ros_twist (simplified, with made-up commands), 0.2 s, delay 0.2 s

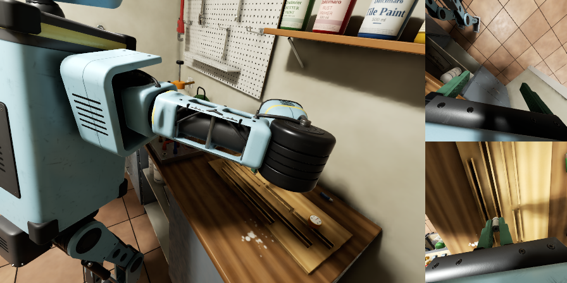R 312 -514 121, 0 -1 -100, 84 -54 1, 14. L 252 447 194, 0 -1 -100, 0 100 -1, 110. Base. Camera -287 -562 538, 81 31 -50, 42 -90 12

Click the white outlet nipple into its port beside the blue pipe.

right_twist: {linear: {x: 0.030, y: 0.275, z: 0.004}, angular: {x: 0.00, y: 0.00, z: 0.00}}
right_gripper: {position: 0.000}
left_twist: {linear: {x: 0.000, y: 0.000, z: 0.000}, angular: {x: 0.00, y: 0.00, z: 0.00}}
left_gripper: {position: 0.110}
cmd_vel: {linear: {x: 0.000, y: 0.000}, angular: {z: 0.00}}
